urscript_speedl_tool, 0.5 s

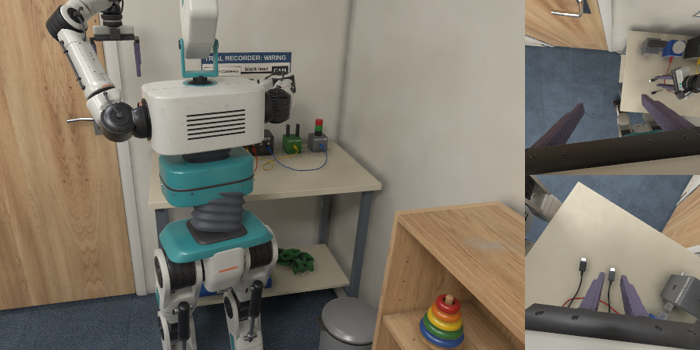R -259 627 1581, -21 97 -15, -59 0 81, 36. L -513 280 1497, 0 100 0, 90 0 43, 128. Base. Camera 701, 1 41 91, 100 -2 0

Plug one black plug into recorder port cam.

speedl(in_tool([-0.026, -0.001, 0.097, -0.01, 0.00, 0.08]), a=5) # right
rq_move(184) # right
speedl(in_tool([0.000, 0.000, 0.000, 0.00, 0.00, 0.00]), a=5) # left
rq_move(0) # left
set_base([0.000, 0.000, 0.000])
